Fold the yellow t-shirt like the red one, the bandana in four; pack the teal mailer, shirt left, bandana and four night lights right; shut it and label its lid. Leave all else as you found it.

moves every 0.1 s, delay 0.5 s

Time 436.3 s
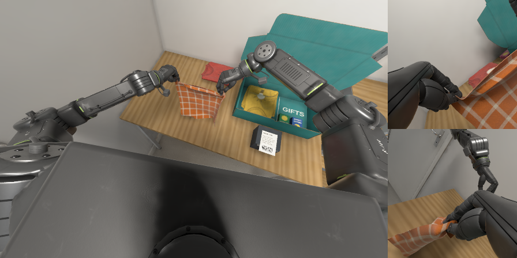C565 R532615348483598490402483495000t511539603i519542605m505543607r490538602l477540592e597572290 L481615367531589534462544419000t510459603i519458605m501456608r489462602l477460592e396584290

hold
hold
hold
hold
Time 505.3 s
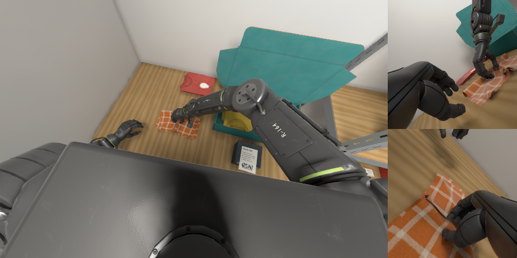C565 R478669339498600501404498528016t513528603i517556605m504557605r489554602l477555592e543572304 L431654321547574547454567441023t513479605i518443606m503443605r489442602l476441592e389589233

Rt499489501
Ri500499500
Rm500499500
hold
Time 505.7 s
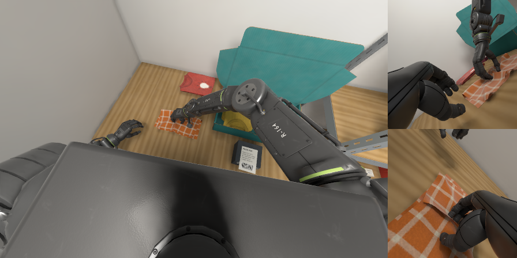C565 R478669339498600501404498528030t513521603i517563605m504563605r489563602l477564592e543572304 L431654321547574547454567441023t513479605i518443606m503443605r489442602l476441592e389589233

Ri500499500
hold
hold
Rt501495501
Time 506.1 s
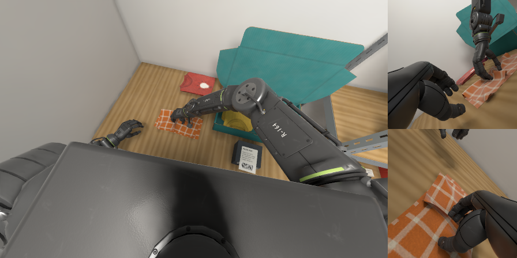C565 R479669339498600500404498528037t512515604i517565606m504564606r489563602l477565592e543571305 L431654321547574547454567441023t513479605i518443606m503443605r489442602l476441592e389589233

R501502499500501500500t501496501
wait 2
R502501499i500501500m500501500r500501500l500501500
Rt501495500i500502500m500502500r500503500l500503500
Rt501496500i500501500m500501500r500501500l500501500
Rt500492500i500503500m500504500r500504500l500504500
R501502498t500493500
